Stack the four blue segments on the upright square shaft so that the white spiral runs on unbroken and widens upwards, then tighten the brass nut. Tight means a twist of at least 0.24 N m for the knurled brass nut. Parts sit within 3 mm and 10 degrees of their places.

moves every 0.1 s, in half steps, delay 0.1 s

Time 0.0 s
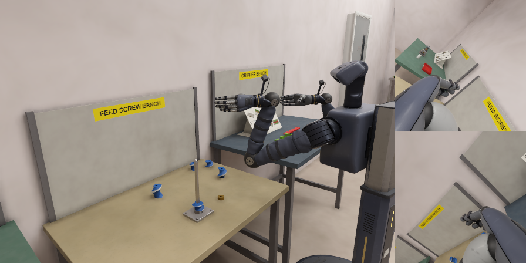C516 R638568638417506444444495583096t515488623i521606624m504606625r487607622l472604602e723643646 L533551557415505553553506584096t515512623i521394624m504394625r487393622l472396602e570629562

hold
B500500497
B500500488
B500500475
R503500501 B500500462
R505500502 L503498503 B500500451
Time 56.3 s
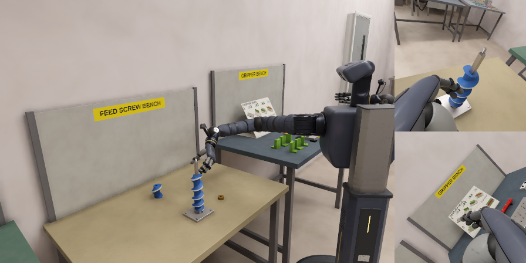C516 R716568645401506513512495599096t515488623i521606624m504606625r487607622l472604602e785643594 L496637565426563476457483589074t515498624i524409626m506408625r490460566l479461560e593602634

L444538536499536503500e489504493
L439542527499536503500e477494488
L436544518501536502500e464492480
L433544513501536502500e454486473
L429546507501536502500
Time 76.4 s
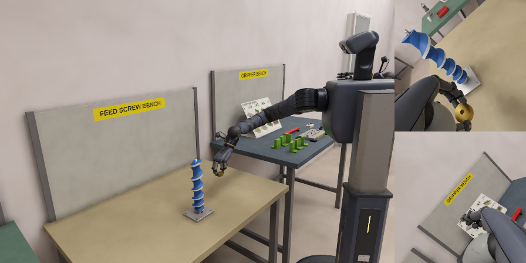C516 R716538645401506513512495599096t515488623i521606624m504606625r487607622l472604602e785613594 L527645568500600500569500572027t515474624i523432625m506433625r490457556l478458551e606587636

L461418502499478498500
L446416500499470498500
L439416498500466500500
L438418496500464500500
L445424490500464500500
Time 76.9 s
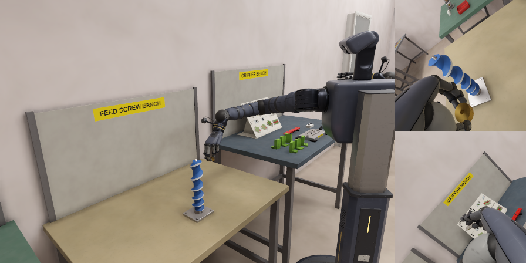C516 R716538645401506513512495599096t515488623i521606624m504606625r487607622l472604602e785613594 L514623568501600500547500588027t515474624i523432625m506433625r490457556l478458551e593576633

L452434481500464500500
L461446475501464502500
L466456466501464502500
L471468461500464500500
L476476455502464499500
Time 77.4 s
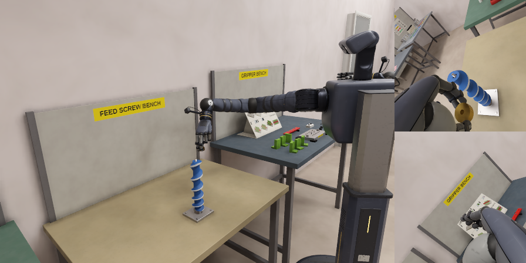C516 R716538645401506513512495599096t515488623i521606624m504606625r487607622l472604602e785613594 L503609561500600500515500599027t514474624i523432625m506433625r490457556l478458551e578572624

L481484447500464500500
L488490443500464500500
L493496444500466500500
L494500447501470502500
L495500458501476502500
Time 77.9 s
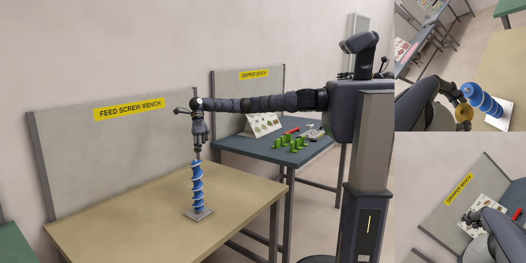C516 R716538645401506513512495599096t515488623i521606624m504606625r487607622l472604602e785613594 L500607547500600500484500599027t514474624i523432625m506433625r490457556l478458551e566570611

L497500470500484500500
L499500484500492500500
L501498496
hold
hold
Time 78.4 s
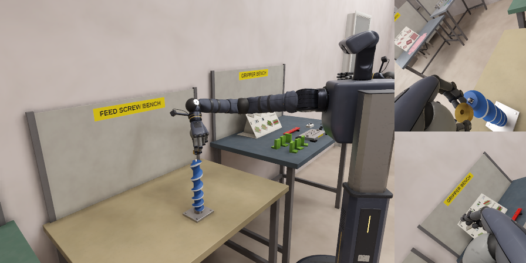C516 R716538645401506513512495599096t515488623i521606624m504606625r487607622l472604602e785613594 L499607543500600500476500597027t514474624i523432625m506433625r490457556l478458551e563569607

L497502482
L496504466
L496506459
L496508468
L498510480500498500500
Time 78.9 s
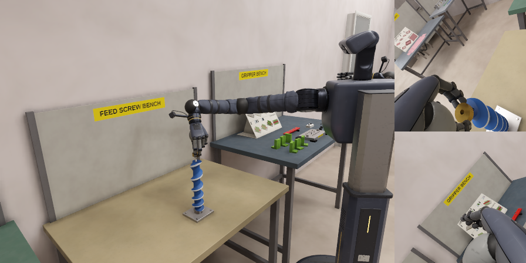C516 R716538644401506513512495599096t515488623i521606624m504606625r487607622l472604602e785613594 L498609535500600500476500597027t514474624i523432625m506433625r490457556l478458551e561569603

L500510494500496500500
L500506500500488500500
L500504500500482500500
L500502500500474500500
L500502500500468500500t502488498m500506498
